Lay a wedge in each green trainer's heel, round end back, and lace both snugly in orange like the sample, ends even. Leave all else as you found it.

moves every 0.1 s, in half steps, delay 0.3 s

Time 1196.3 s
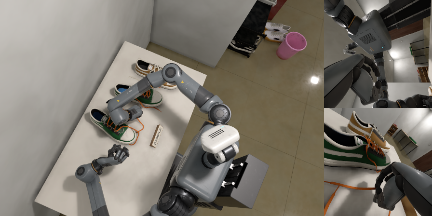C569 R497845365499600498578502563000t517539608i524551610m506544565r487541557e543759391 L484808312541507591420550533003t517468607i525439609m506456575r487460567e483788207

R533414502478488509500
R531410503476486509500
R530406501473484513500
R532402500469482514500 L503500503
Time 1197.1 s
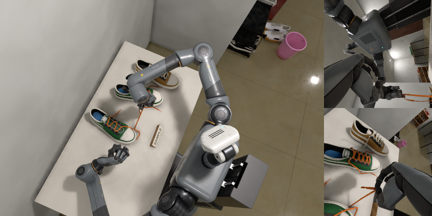C569 R511806365485591461559540570000t517539608i524550610m506545563r486543556e579740408 L486808314541507591420550533003t517468607i525439609m506456575r487460567e483789208

R522454491468484512500 L557500585
R518490485468484512500 L557498585
R514518480469484514500 L557498585
R511534479471484513500 L556500583e494520562
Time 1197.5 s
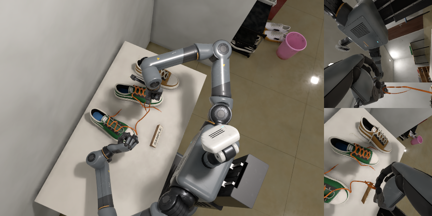C569 R517789363482577439545562565000t517539608i524550610m506545563r486543556e596737408 L498808333542507591420550533003t517468607i525439609m506456575r487460567e481796218

R508526486482490509500 L539500556e495510543
R504510494 Le499504515
L500500500
R499500496500500500500
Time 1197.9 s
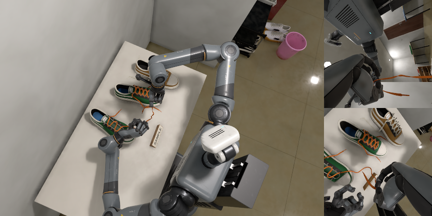C569 R519794359483562424531577556000t517539608i524550610m506545563r486543556e604739408 L509807349542507591420550533003t517467607i525439609m506456575r487460567e481800231

hold
hold
hold
hold
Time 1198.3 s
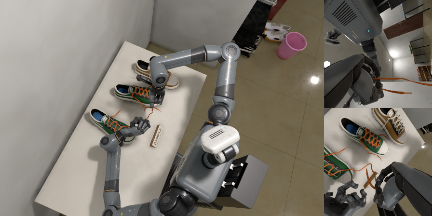C569 R519794358483562424531577556000t517539608i524550610m506545563r486543556e604739408 L509808349541507591420550533003t517467607i525439609m506456575r487460567e481800231

hold
hold
hold
hold
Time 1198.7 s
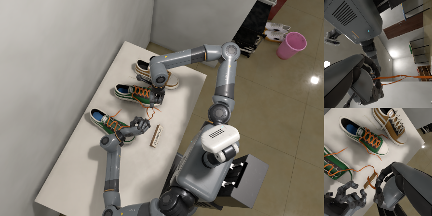C569 R519794359483562424531577556000t517539608i524550610m506545563r486543556e604739408 L509808349541507591420550533003t517467607i525439609m506456575r487460567e481800231

hold
hold
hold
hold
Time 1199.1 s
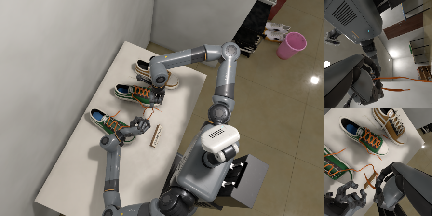C569 R519794359483562424531577556000t517539608i524550610m506545563r486543556e604739408 L509808349541507591420550533003t517467607i525439609m506456575r487460567e481800231

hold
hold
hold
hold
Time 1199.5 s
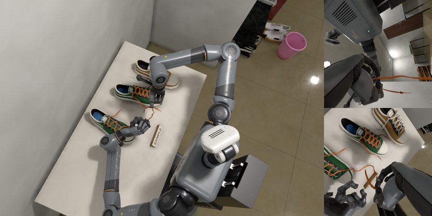C569 R519794359483562424531577556000t517539608i524550610m506545563r486543556e604739408 L509808349541507591420550533003t517467607i525439609m506456575r487460567e481800231

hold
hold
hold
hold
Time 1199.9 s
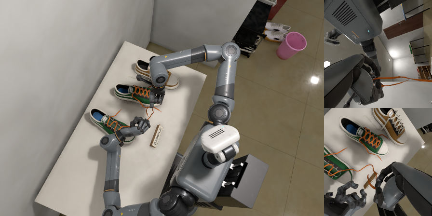C569 R519794359483562424531577556000t517539608i524550610m506545563r486543556e604739408 L509808349541507591420550533003t517467607i525439609m506456575r487460567e481800231

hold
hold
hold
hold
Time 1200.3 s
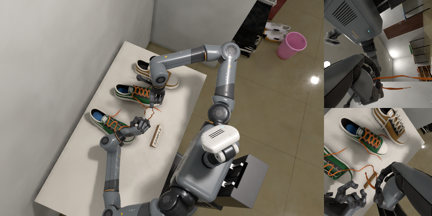C569 R519794359483562424531577556000t517539608i524550610m506545563r486543556e604739408 L509808349541507591420550533003t517467607i525439609m506456575r487460567e481800231

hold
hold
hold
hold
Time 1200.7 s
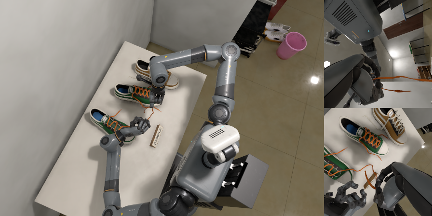C569 R519794359483562424531577556000t517539608i524550610m506545563r486543556e604739408 L509808349541507591420550533003t517467607i525439609m506456575r487460567e481800231

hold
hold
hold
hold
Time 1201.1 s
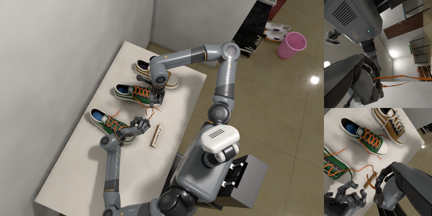C569 R519794359483562424531577556000t517539608i524550610m506545563r486543556e604739408 L509808349541507591420550533003t517467607i525439609m506456575r487460567e481800231

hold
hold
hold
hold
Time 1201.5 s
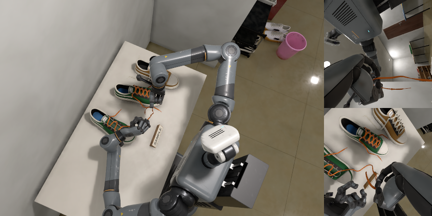C569 R519794359483562424531577556000t517539608i524550610m506545563r486543556e604739408 L509808349541507591420550533003t517467607i525439609m506456575r487460567e481800231

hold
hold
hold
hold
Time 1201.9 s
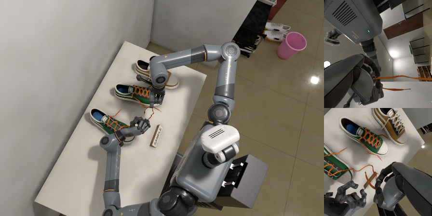C569 R519794359483562424531577556000t517539608i524550610m506545563r486543556e604739408 L509808349541507591420550533003t517467607i525439609m506456575r487460567e481800231

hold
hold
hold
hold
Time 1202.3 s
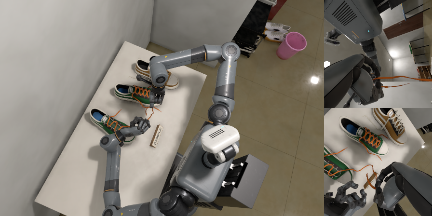C569 R519794359483562424531577556000t517539608i524550610m506545563r486543556e604739408 L509808349541507591420550533003t517467607i525439609m506456575r487460567e481800231

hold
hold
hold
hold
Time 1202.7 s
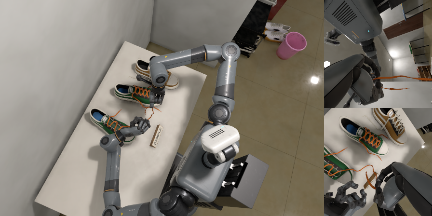C569 R519794359483562424531577556000t517539608i524550610m506545563r486543556e604739408 L509808349541507591420550533003t517467607i525439609m506456575r487460567e481800231

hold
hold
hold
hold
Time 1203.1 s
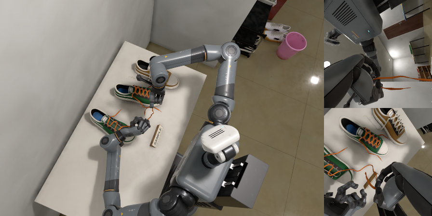C569 R519794359483562424531577556000t517539608i524550610m506545563r486543556e604739408 L509808349541507591420550533003t517467607i525439609m506456575r487460567e481800231

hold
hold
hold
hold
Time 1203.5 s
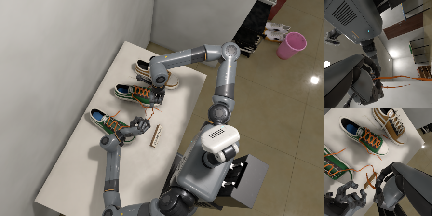C569 R519794359483562424531577556000t517539608i524550610m506545563r486543556e604739408 L509808349541507591420550533003t517467607i525439609m506456575r487460567e481800231

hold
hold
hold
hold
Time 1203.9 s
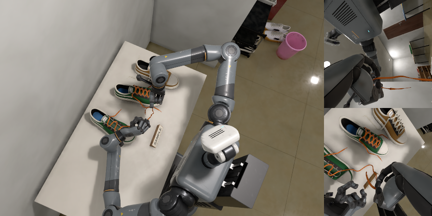C569 R519794359483562424531577556000t517539608i524550610m506545563r486543556e604739408 L509808349541507591420550533003t517467607i525439609m506456575r487460567e481800231

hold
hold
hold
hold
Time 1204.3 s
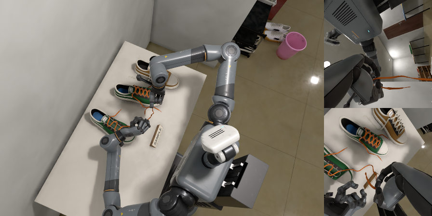C569 R519794359483562424531577556000t517539608i524550610m506545563r486543556e604739408 L509808349541507591420550533003t517467607i525439609m506456575r487460567e481800231

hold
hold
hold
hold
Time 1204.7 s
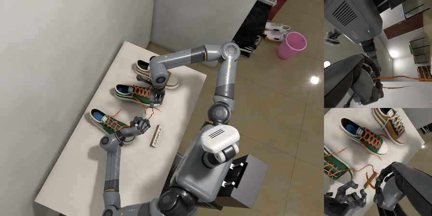C569 R519794359483562424531577556000t517539608i524550610m506545563r486543556e604739408 L509808349541507591420550533003t517467607i525439609m506456575r487460567e481800231

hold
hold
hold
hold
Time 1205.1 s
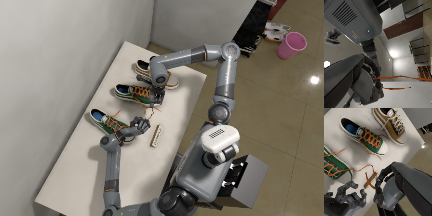C569 R519794359483562424531577556000t517539608i524550610m506545563r486543556e604739408 L509808349541507591420550533003t517467607i525439609m506456575r487460567e481800231

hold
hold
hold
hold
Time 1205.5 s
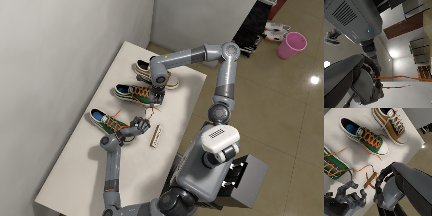C569 R519794359483562424531577556000t517539608i524550610m506545563r486543556e604739408 L509808349541507591420550533003t517467607i525439609m506456575r487460567e481800231

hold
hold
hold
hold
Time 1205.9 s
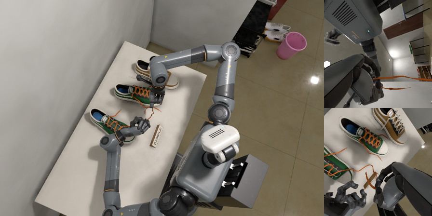C569 R519794359483562424531577556000t517539608i524550610m506545563r486543556e604739408 L509808349541507591420550533003t517467607i525439609m506456575r487460567e481800231

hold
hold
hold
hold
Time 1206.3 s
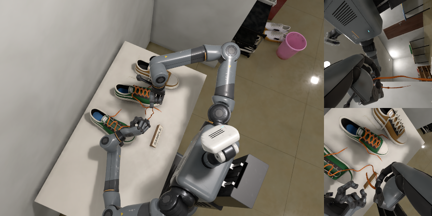C569 R519794359483562424531577556000t517539608i524550610m506545563r486543556e604739408 L509808349541507591420550533003t517467607i525439609m506456575r487460567e481800231

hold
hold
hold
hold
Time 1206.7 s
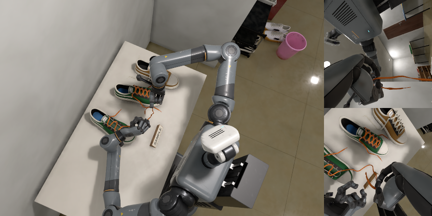C569 R519794359483562424531577556000t517539608i524550610m506545563r486543556e604739408 L509808349541507591420550533003t517467607i525439609m506456575r487460567e481800231

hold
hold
L505504524
L509508546
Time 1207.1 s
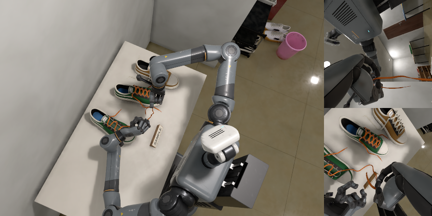C569 R519794359483562424531577556000t517539608i524550610m506545563r486543556e604739408 L509808349541507591420550533003t517467607i525439609m506456575r487460567e481800231

L512508549
L516506541
L514504531
L511502524
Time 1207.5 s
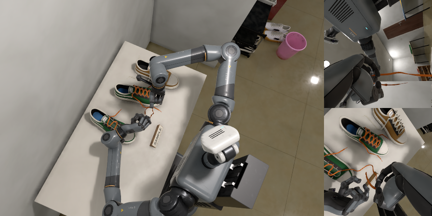C569 R519794359483562424531577556000t517539608i524550610m506545563r486543556e604739408 L511809358541507591420550533003t517468607i525439609m506456575r487460567e481802238

L507500512
hold
hold
hold
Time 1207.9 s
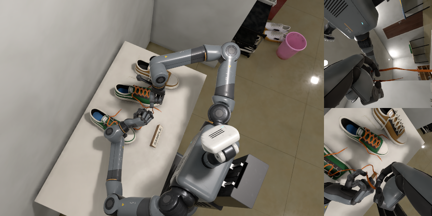C569 R519794359483562424531577556000t517539608i524550610m506545563r486543556e604739408 L513809362541507591420550533003t517467607i525439609m506456575r487460567e482803243

hold
hold
hold
hold
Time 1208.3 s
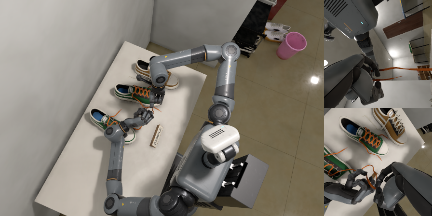C569 R519794359483562424531577556000t517539608i524550610m506545563r486543556e604739408 L513809362541507591420550533003t517467607i525439609m506456575r487460567e482803243

L500500500
hold
hold
hold
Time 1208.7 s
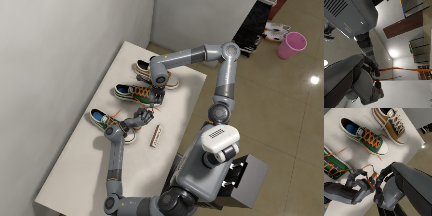C569 R519794359483562424531577556000t517539608i524550610m506545563r486543556e604739408 L513809362541507591420550532003t517467607i525439609m506456575r487460567e482803243

Lt500497500i500503500
Lt500495500i499505500
Rt501506497 Lt500495500i500505500
Ri500494496 Lt500496500i499506499
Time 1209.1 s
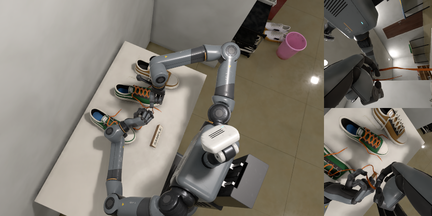C569 R519794359483562424531577556000t517539608i524550610m506545563r486543556e604739408 L513809362541507591420550533001t517466607i525441609m506456575r487460567e482803243

Lt500497500i499506499
Lt500497500
Lt500497500i500505499
Lt500496500i500505499
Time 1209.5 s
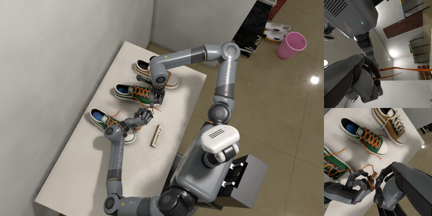C569 R519794359483562424531577556000t517539608i524550610m506545563r486543556e604739408 L513809362541507591420550533000t517462608i525447609m506456575r487460567e482803243

Lt500499499i500502499
Lt501496497i500504497m500500499r500500499
Lt501494496i500506496m500500497r500500497
hold
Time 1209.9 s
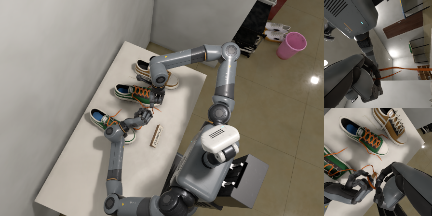C569 R519794359483562424531577556000t517539608i524550610m506545563r486543556e604739408 L513809362541507591420550533000t517462609i524448610m506456575r487460567e482803243

L499500498497502503500m500500497r500500497
R502508499497498497500 L497504497488508520500m500500497r500500497
R503514501495496493500 L495506493480514538500m500500497r500500497
R503518503495496491500e490500502 L493508492475518546500m500500497r500500497
